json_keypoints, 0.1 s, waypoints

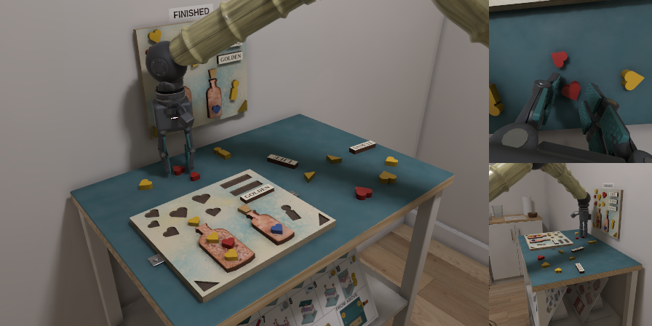R 870 99 32, 0 0 -100, 48 88 0, 41. Base. Camera 157 582 477, 63 -62 -47, -71 -70 -2
{"arm": {"points": [870.6, 99.4, 151.8, 855.7, 72.6, 31.8, 884.6, 126.2, 31.7]}, "base": [0.0, 0.0, 0.000]}

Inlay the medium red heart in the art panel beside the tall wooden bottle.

{"arm": {"points": [869.7, 99.6, 144.6, 855.2, 72.9, 24.6, 883.9, 126.5, 24.6]}}
